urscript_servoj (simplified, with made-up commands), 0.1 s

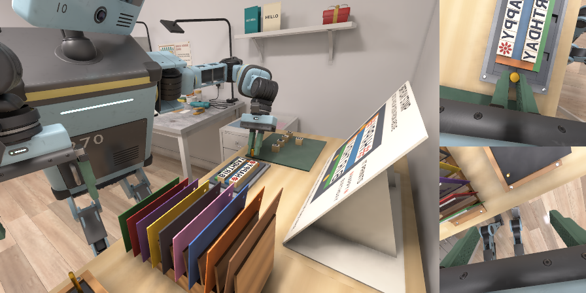R joints 134 43 -85 123 105 -96 82, 406 -158 162, -1 0 -100, 0 -100 0, 110. L joints 102 97 -79 127 106 -64 -53, 369 372 52, 13 -42 -90, -97 -23 -3, 13. Torso joints 341. Base. Camera 785 -124 366, -70 59 -41, 67 74 -7
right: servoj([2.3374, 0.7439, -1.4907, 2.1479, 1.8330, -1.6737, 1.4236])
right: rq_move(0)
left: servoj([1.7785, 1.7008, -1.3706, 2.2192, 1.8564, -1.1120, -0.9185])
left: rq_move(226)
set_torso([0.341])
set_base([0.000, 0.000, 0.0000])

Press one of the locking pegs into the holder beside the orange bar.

left: servoj([1.7796, 1.6996, -1.3683, 2.2180, 1.8600, -1.1157, -0.9182])
left: rq_move(255)
set_base([0.000, 0.000, -0.0001])
